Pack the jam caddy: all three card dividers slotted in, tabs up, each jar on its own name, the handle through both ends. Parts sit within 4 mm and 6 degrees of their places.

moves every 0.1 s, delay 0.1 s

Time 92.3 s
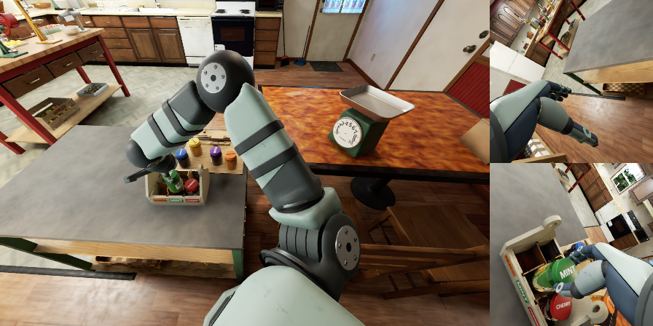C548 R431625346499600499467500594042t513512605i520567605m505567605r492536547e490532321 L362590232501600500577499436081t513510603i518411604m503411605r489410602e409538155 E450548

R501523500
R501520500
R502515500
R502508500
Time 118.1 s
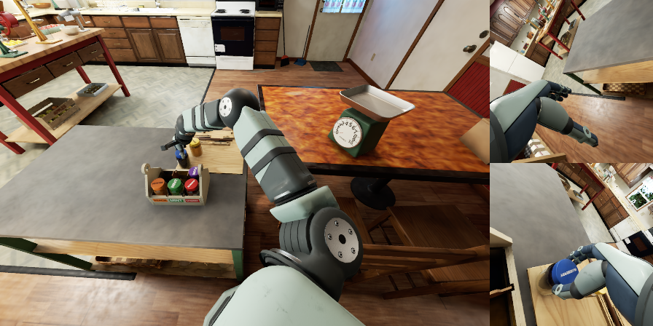C548 R427636388490599493446500584046t513509605i520568605m505568606r492533555e497551337 L362590232501600500577499436081t513510603i518411604m503411605r489410602e409538155 E450548

Ri500495500
Rt500501500i500499500m500499500
Rt500511499i500496499m500494499r500500499
Rt501521497i499492498m500489498r500500498
R502498499t502527495i499487498m500487497r500500497
R502491500
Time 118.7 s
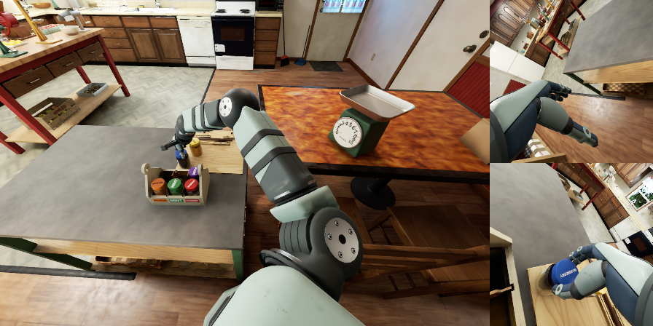C548 R427636388490599493446500584043t513510604i520565605m505566605r492533554e497551337 L362590231501600500577499436081t513510603i518411604m503411605r489410602e409538155 E450548

R501481500t502527494i498486497m500485496r500500498
R500468499i498486497r500500498
R499460495r500500498
R494462482r500500498
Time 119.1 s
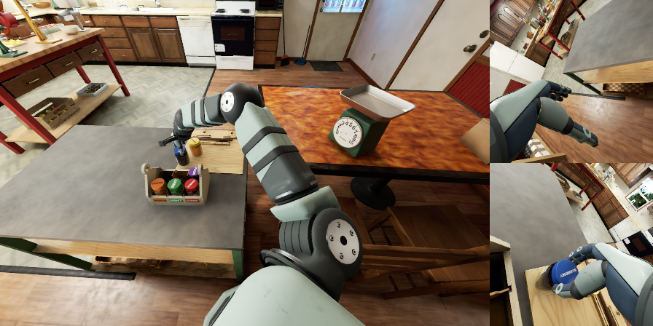C548 R427626388490599493446500584042t513510605i520565605m505566605r492534551e499544334 L362590231501600500577499436081t513510603i518411604m503411605r489410602e409538154 E450548

R489469468
R485474461500501500500r500500498
R484478459
R484481460
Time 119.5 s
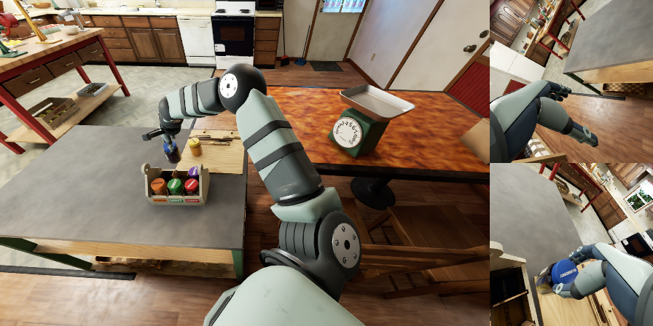C548 R421614374489599493446500584042t513510605i520565605m505566605r492534549e497534327 L362590231501600500577499436081t513510603i518411604m503411605r489410602e409538155 E450548

R487485465r500501499
R493496478e494498495
R498506492
R501507499
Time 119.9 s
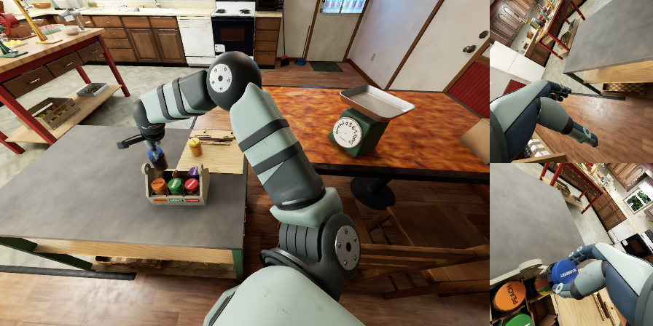C548 R416611362490599493447500585042t513510605i520565605m505566605r492534548e495532325 L362590232501600500577499436081t513510603i518411604m503411605r489410602e409538155 E450548

Rr500501499
hold
hold
hold
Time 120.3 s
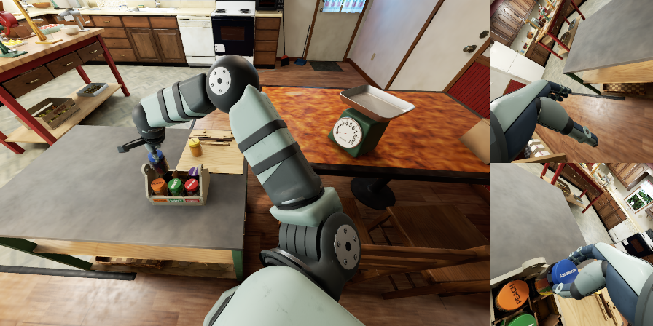C548 R416612362490599493447500585042t513510605i520565605m505566605r492535547e495533324 L362590231501600500577499436081t513510603i518411604m503411605r489410602e409539155 E450548

hold
R501504502
R501510502500499499500
R501514501
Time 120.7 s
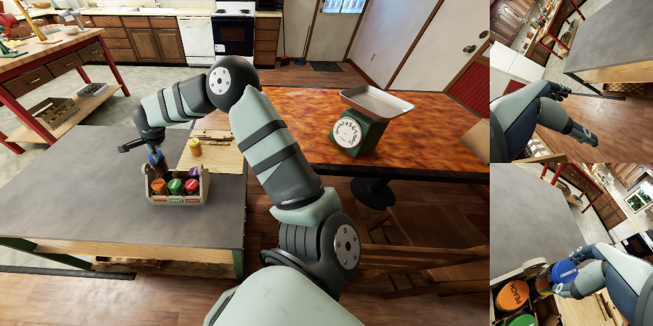C548 R416614362490599493446500584042t513510605i520565605m505566605r492535547e494534325 L362590232501600500577499436081t513510603i518411604m503411605r489410602e409539155 E450548

R501516500
R501518499
R501520499
R501523499
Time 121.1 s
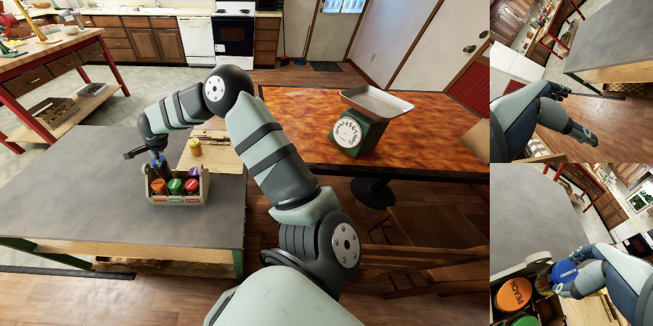C548 R415622362491599493446501584042t513510605i520565605m505566605r492535547e492538326 L362590232501600500577499436081t513510603i518411604m503411605r489410602e409539155 E450548

R501525500
R501524500
R501520500
R501514500
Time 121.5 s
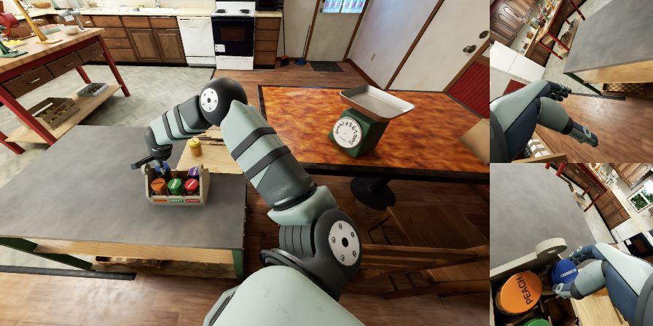C548 R415633362491599493446501584042t513510605i520565605m505566605r492535547e489544328 L362590231501600500577499436081t513510603i518411604m503411605r489410602e409539155 E450548

R502508499
R502503499
hold
hold
